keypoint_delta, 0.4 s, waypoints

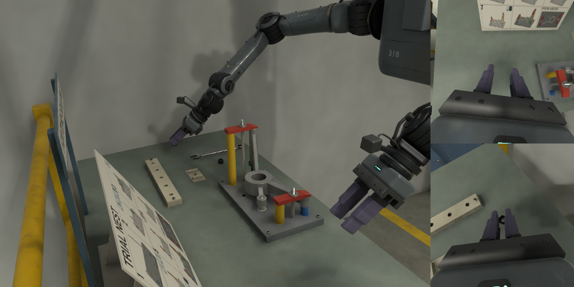R -192 527 1257, -74 67 -1, -1 0 100, 16. L 215 409 555, -66 74 -9, -13 0 99, 37. Camera 587, -3 40 92, 100 6 0

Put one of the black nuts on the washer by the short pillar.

R528382422506500492500500462 L500500500501500495500500504
